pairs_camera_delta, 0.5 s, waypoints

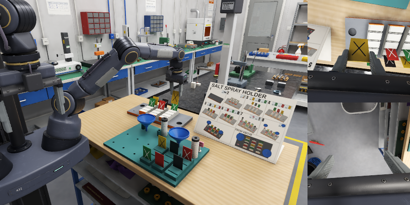R -282 35 482, 0 92 39, 65 -29 70, 110. L 128 -53 1143, 5 90 44, -80 -23 55, 44. Base. Camera 601, 0 -92 -39

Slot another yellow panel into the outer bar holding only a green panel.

R: position x=+0 y=+0 z=+0 | L: position x=+1 y=+14 z=+119 rotation rx=-3.0 ry=-2.0 rz=+1.8 grip=-10 | base forward=+0 left=+0 turn_left=+0.0
